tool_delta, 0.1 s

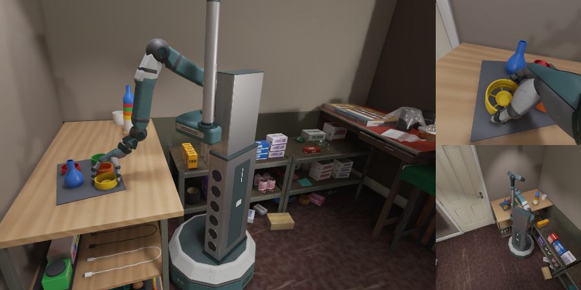R -439 571 891, 1 87 -50, -100 0 -1, 84, tips 15 -3 124, 21 96 126, 4 96 125. Base. Camera 1403, 2 40 92, 100 -6 0

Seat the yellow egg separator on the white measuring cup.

R500500499500500500483t500517501i500491501m500494500 B500500500
